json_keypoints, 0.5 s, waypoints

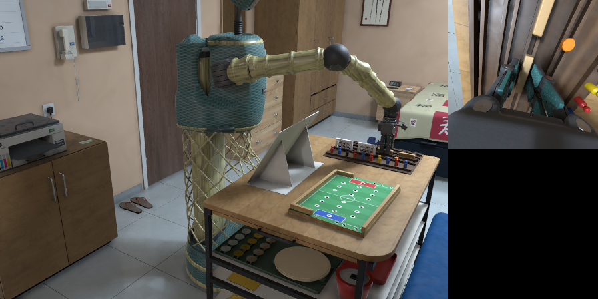R 829 105 40, 0 0 -100, -23 -97 0, 26. Base. Camera 827 -1996 749, -37 86 -34, 92 39 -1
{"arm": {"points": [829.5, 105.6, 160.4, 834.7, 127.9, 40.4, 824.3, 82.8, 40.5]}, "base": [0.0, 0.0, 0.000]}

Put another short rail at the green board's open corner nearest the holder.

{"arm": {"points": [829.4, 105.6, 158.4, 831.7, 115.2, 38.4, 827.3, 95.5, 38.4]}}
